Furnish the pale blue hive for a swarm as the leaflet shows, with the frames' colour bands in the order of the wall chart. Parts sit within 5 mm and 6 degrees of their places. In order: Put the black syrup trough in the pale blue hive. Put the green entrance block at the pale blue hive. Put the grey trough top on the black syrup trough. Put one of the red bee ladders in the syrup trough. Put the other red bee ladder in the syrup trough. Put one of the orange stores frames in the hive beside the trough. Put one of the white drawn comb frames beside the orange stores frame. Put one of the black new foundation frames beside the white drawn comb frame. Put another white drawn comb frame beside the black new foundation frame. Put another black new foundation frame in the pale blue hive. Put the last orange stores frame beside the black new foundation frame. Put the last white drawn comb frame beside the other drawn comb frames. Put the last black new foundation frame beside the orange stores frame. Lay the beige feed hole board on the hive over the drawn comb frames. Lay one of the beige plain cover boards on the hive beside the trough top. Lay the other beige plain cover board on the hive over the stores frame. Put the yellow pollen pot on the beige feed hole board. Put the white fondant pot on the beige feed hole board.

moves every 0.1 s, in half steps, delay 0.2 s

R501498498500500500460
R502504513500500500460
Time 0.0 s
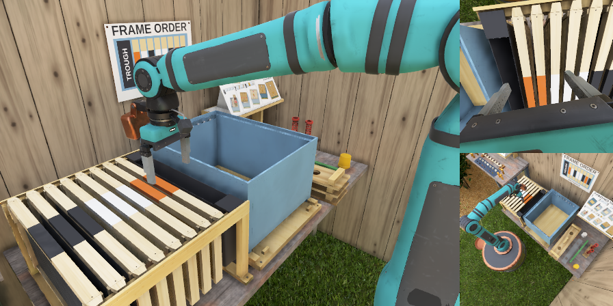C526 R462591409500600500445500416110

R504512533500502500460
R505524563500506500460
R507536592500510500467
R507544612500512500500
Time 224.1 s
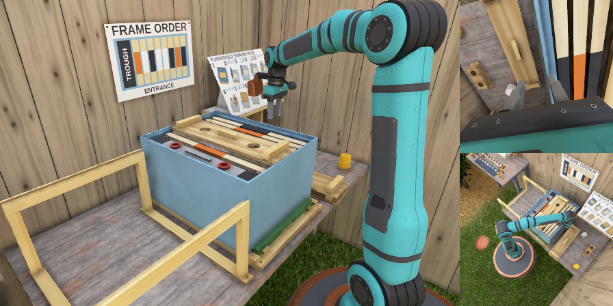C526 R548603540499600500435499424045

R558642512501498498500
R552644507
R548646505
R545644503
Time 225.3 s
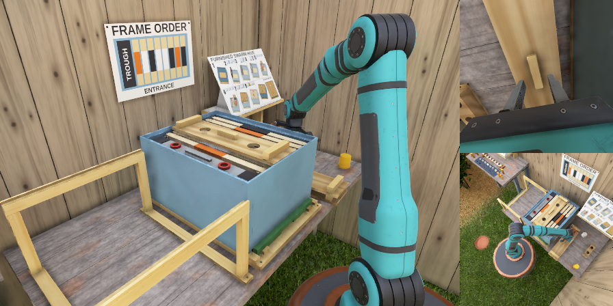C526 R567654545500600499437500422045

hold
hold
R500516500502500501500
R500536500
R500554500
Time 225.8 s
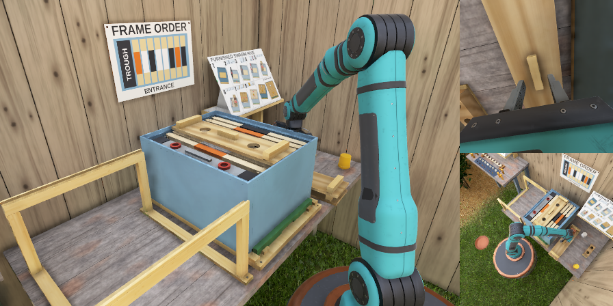C526 R567655545500600499437500422045

R500558500
R501552498
R501542498
R501524498
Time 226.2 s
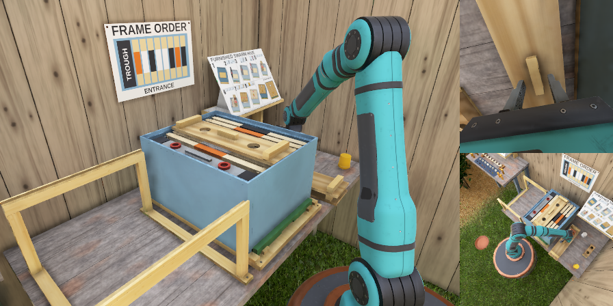C526 R567663546500600500437500422045

hold
hold
R499498497503500499466
hold
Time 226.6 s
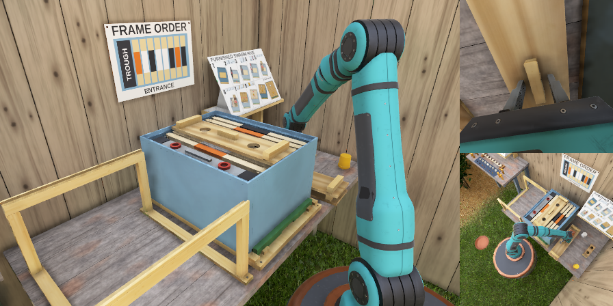C526 R567667546500600500437500422045

hold
R501498498500500500500
hold
hold
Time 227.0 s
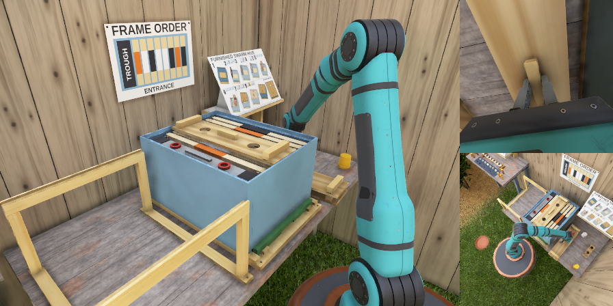C526 R567667545500600501437501422021

hold
R501470498
R501440498
R502398497
R503366495499502502500
R507348492
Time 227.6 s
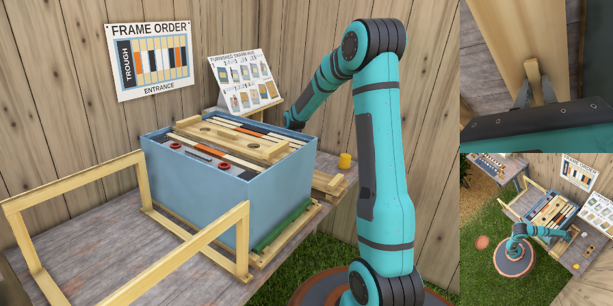C526 R567661545500600500437500422021

R507342492498504503500
R506342490
R503342490
R502342489499502502500
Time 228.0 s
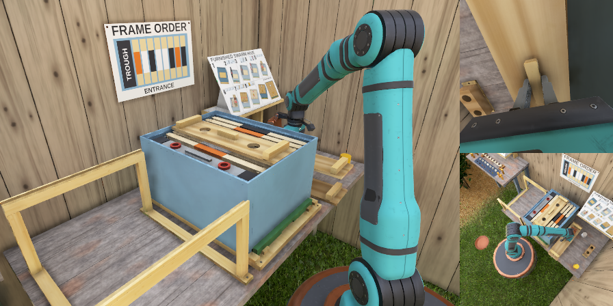C526 R568639545499600499436499423021

R497342489498502503500
R486344488
R472350481498502503500
R449362468
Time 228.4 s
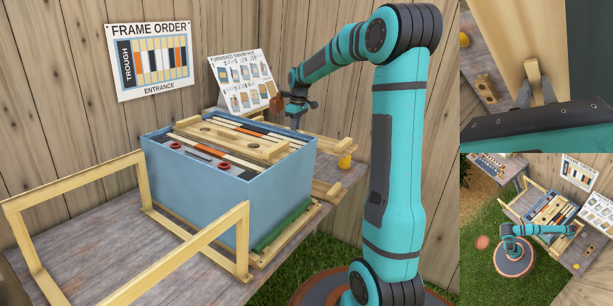C526 R567615543498600498435497424021

R426382453498502503500
R405408436
R392432424500502504500
R382452416
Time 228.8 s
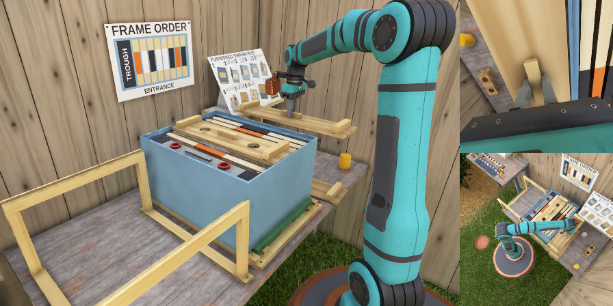C526 R558596537497600497434496425021

R378464411500502504500
R377474408500504504500
R376478407
R376482407498504503500
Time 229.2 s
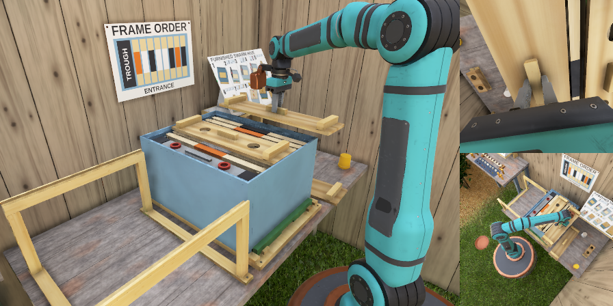C526 R540590525495600497433495426021

R376482407
R376484407498504503500
R377484406
R377486406498504503500
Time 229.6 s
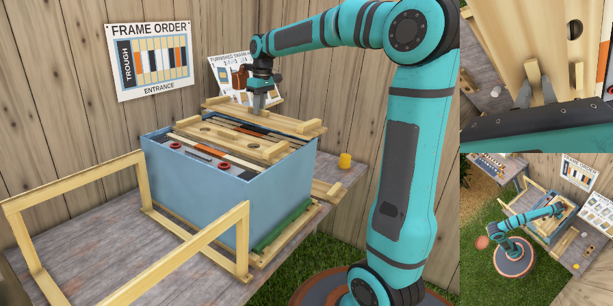C526 R521588511494600497432494427021

R377486406
R376488407498502503500
R376490407498502503500
R377492408
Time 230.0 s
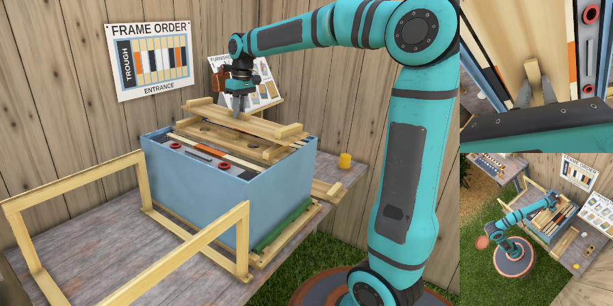C526 R502586497493600496430493429021

R383496411498500503500
R394508420498498503500
R407522430498494503500
R429542447498492503500
